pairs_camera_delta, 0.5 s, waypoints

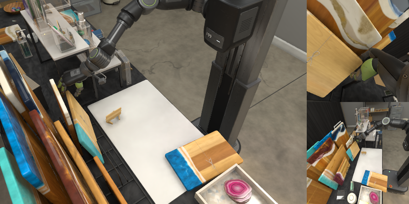R -357 -35 1110, -27 68 68, -92 3 -40, 39, tips 17 22 114, 24 78 114, 6 78 114, -11 79 111, -28 78 98. Camera 961, 1 -69 -72

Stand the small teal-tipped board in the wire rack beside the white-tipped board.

position x=+54 y=+72 z=-68 rotation rx=-1.4 ry=-3.8 rz=-7.5 grip=-1 thumb thumb_x=+0 thumb_y=+0 thumb_z=+0 index index_x=+1 index_y=+0 index_z=+0 middle middle_x=+0 middle_y=+0 middle_z=+0 ring ring_x=+0 ring_y=+0 ring_z=+0 little little_x=+0 little_y=+2 little_z=-1
